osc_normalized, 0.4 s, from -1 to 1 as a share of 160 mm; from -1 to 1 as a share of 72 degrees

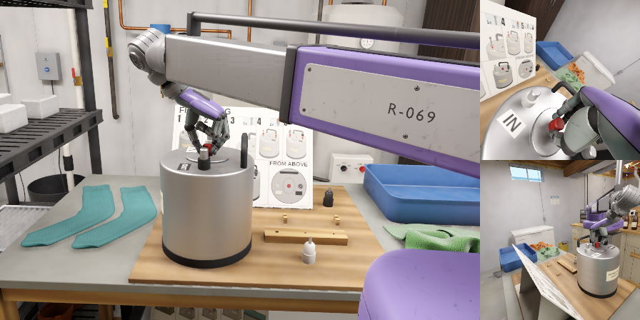R 550 452 252, 0 0 -100, 22 -98 0, 13, tips 14 33 122, 24 61 123, 6 61 122, -8 28 64, -17 31 56. Base. Camera -218 324 490, 94 7 -32, 8 -100 3

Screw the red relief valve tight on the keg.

[0.002, 0.002, -0.003, 0.001, 0.000, 0.294, 0.65, -0.013, -0.060, 0.019, 0.006, 0.038, 0.007, 0.000, 0.022, 0.006, 0.001, -0.001, 0.004, 0.000, 0.000, 0.000, 0.000, 0.000, 0.000]
